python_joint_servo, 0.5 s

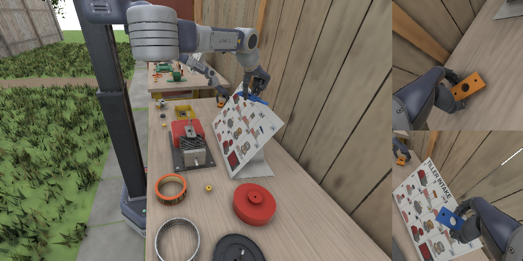R joints 81 100 -92 108 98 -48 2, 465 -291 331, 0 0 -100, 91 42 0, 35, tips 15 21 124, 24 71 125, 7 71 125, -10 43 56, -22 42 51. L joints 51 61 -106 49 107 -29 -48, 580 312 16, 0 0 -100, -86 51 0, 41, tips 15 -19 124, 24 -75 125, 6 -75 125, -10 -40 65, -21 -39 59. Torso joints 633. Base. Camera 111 -896 606, 18 81 -56, 98 -20 1
right.servo_j([1.408, 1.750, -1.599, 1.881, 1.715, -0.844, 0.034])
right.gripper.move(0.035)
right.move_thumb(0.015, 0.021, 0.124)
right.move_index(0.024, 0.071, 0.125)
right.move_middle(0.007, 0.071, 0.125)
right.move_ring(-0.010, 0.043, 0.056)
right.move_little(-0.022, 0.042, 0.051)
left.servo_j([0.894, 1.062, -1.855, 0.855, 1.874, -0.508, -0.839])
left.gripper.move(0.041)
left.move_thumb(0.015, -0.019, 0.124)
left.move_index(0.024, -0.075, 0.125)
left.move_middle(0.006, -0.075, 0.125)
left.move_ring(-0.010, -0.040, 0.065)
left.move_little(-0.021, -0.039, 0.059)
torso.move(0.633)
base.move(0.000, 0.000, 0.000)

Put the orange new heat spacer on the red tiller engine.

right.servo_j([1.409, 1.750, -1.598, 1.882, 1.715, -0.844, 0.034])
right.gripper.move(0.020)
right.move_thumb(0.017, 0.042, 0.119)
right.move_index(0.022, 0.059, 0.122)
right.move_middle(0.006, 0.063, 0.122)
right.move_ring(-0.010, 0.044, 0.056)
right.move_little(-0.021, 0.041, 0.051)
left.servo_j([0.922, 1.115, -1.880, 0.933, 1.841, -0.514, -0.755])
left.gripper.move(0.024)
left.move_thumb(0.016, -0.040, 0.120)
left.move_index(0.023, -0.063, 0.123)
left.move_middle(0.006, -0.064, 0.122)
left.move_ring(-0.010, -0.040, 0.060)
left.move_little(-0.021, -0.040, 0.054)
